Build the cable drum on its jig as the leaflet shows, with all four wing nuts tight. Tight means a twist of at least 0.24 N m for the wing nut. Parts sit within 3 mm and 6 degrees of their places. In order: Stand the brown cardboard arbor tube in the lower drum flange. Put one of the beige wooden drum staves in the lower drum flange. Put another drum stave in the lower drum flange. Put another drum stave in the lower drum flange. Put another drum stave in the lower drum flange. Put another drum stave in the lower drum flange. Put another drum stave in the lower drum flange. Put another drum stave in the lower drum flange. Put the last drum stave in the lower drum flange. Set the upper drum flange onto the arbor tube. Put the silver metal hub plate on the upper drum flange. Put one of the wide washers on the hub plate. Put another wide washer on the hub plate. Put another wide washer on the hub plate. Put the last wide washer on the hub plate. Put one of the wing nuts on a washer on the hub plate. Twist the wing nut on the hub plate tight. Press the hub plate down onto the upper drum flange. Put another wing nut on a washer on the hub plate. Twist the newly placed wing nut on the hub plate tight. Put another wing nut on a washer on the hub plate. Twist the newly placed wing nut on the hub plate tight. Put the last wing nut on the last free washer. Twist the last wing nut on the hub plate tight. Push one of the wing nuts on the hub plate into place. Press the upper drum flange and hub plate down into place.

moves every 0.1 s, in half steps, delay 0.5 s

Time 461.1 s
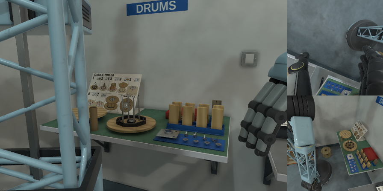C512 R577546343500600500400500495152t500408676i530590678m500590678r470590678e540374380

hold
B502500495
B508500483
B515500467
R500500500 B521499453
R499500498 B526499443
B529498438
B529498437
B527499442
B523499451
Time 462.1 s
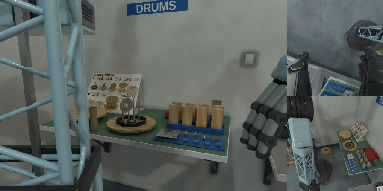C512 R576546338500600500400500502152t500408676i530590678m500590678r470590678e541374379

B517499462
B510500478
R500500500
R501500502
hold
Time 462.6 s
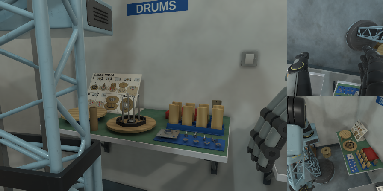C512 R572546323500600500403500524152t500408676i530590678m500590678r470590678e547374370

hold
hold
hold
hold
Ri500505498r500505498
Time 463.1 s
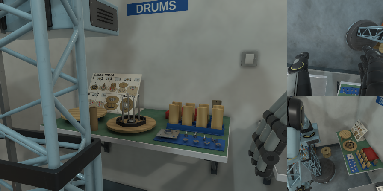C512 R571546319500600501404500530152t500408676i530590678m500590678r470590678e548374367

Ri500516492r500516492
Ri500522488r500522488
Ri500522486r500522486
Ri500516489r500516489
Ri500512491r500512491
Ri500508494r500508494
Ri500505496r500505496
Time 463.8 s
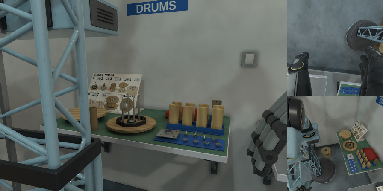C512 R571546319500600500404500529152t500408676i530596676m500590678r470596676e548374367

hold
R501500502
R505498503499500498500
R509498505497502497500
R515498509499502496500
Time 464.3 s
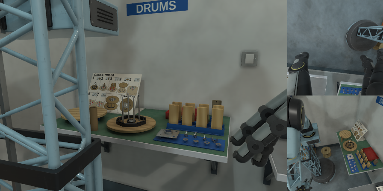C512 R571546319500600500404500529152t500407676i530622659m500590678r470622659e548374367

R522496511498502494500
R527494514496504493500e500496516
R532494518498506491500e499496521
R536492522497506490500e497494518
R540490524496506488500e494490518
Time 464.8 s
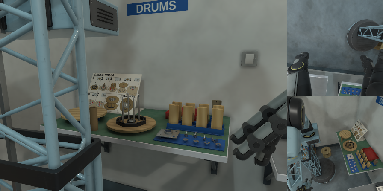C512 R572546320502600499405502530152t500407676i530624657m500590678r470624657e548374368

R543488527496508488500e494488518
R544488531494510487500e494488521
R546486535494510487500
R546484537494510487500e491488523
R546480540494510487500e490486526
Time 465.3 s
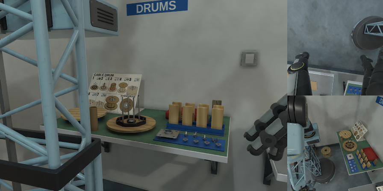C512 R581544324509600497407510534152t500407676i530624657m500590678r470624657e548373372

R544478541494512487500e489486527
R542478546496514488500e487484526
R536478548496514488500e486486527
R535476552496514488500e486484530
R529476554497516490500e486484530
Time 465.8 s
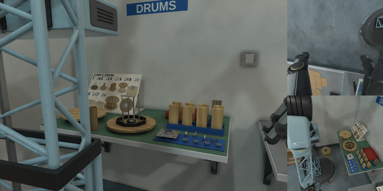C512 R594541333520597490412522542152t500407676i530624657m500590678r470624657e546370378

R526476557498518491500e485484533
R518478557496518493500
R511478561498518494500e482486538
R505478566499518496500e479482525
R499478565500516497500e479484528
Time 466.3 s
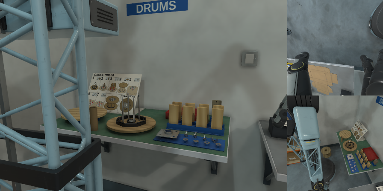C512 R604535346529594483422534552152t500407676i530624657m500590678r470624657e543366386

R494482575503516500500e480484529
R491484584504514502500e480484526
R488484587505512503500e479484525
R481486585507512502500e479486522
R478486587508512504500e478484521
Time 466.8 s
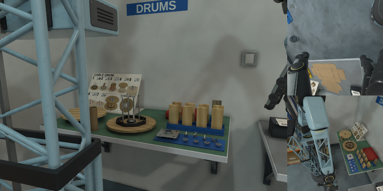C512 R608529361531592477433538563152t500407676i530624657m500590678r470624657e538362396

R474486588509512505500e480486519
R470488589509510508500e480486516
R466488585509510508500e479486515
R463486584510510510500e480486514
R462488583510508510500e482488512
